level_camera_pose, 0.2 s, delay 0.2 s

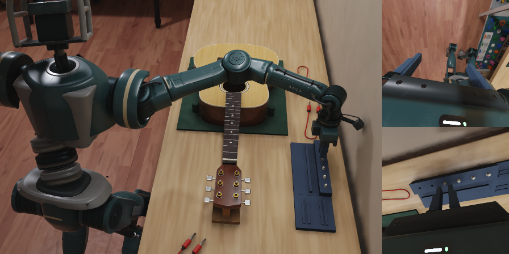R 388 1051 1110, 0 100 -1, -10 -1 -99, 15. L -590 775 1560, 0 100 0, 96 0 -28, 110. Base. Camera 1119, -2 65 76, 100 2 0
R597763528500600499490499401015 L352694640500600500596500472110 B500500500

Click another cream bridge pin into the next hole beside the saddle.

R597768528
